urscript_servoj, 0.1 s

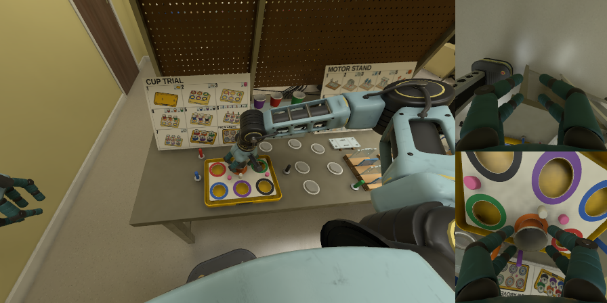R joints 97 53 -112 122 -105 69 152, 427 -171 66, 17 3 -98, -18 98 0, 50, tips 19 -33 130, 19 33 131, -19 32 130, -19 -33 130. L joints 88 87 -84 109 -89 94 32, 409 420 161, 0 0 -100, 98 17 0, 24, tips 19 20 131, 19 -20 131, -19 -20 131, -19 20 131. Torso joints 673. Base. Head -18 52. Camera 125 -22 566, 58 -19 -79, -31 -95 0
servoj([1.6887, 0.9255, -1.9571, 2.1270, -1.8286, 1.1978, 2.6477]) # right
rq_move(141) # right
set_thumb([0.019, -0.033, 0.130]) # right
set_index([0.019, 0.033, 0.131]) # right
set_middle([-0.019, 0.032, 0.130]) # right
set_ring([-0.019, -0.033, 0.130]) # right
servoj([1.5294, 1.5106, -1.4620, 1.8980, -1.5536, 1.6323, 0.5623]) # left
rq_move(201) # left
set_thumb([0.019, 0.020, 0.131]) # left
set_index([0.019, -0.020, 0.131]) # left
set_middle([-0.019, -0.020, 0.131]) # left
set_ring([-0.019, 0.020, 0.131]) # left
set_torso([0.673])
set_base([0.000, 0.000, 0.0000])
set_head([-0.3159, 0.9086])

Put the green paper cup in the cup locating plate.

servoj([1.7699, 0.9884, -1.9416, 2.1346, -1.7531, 1.2337, 2.5812]) # right
rq_move(135) # right
set_thumb([0.018, -0.034, 0.131]) # right
set_index([0.019, 0.034, 0.132]) # right
set_middle([-0.019, 0.034, 0.131]) # right
set_ring([-0.019, -0.035, 0.131]) # right
servoj([1.5296, 1.5108, -1.4618, 1.8991, -1.5538, 1.6327, 0.5632]) # left
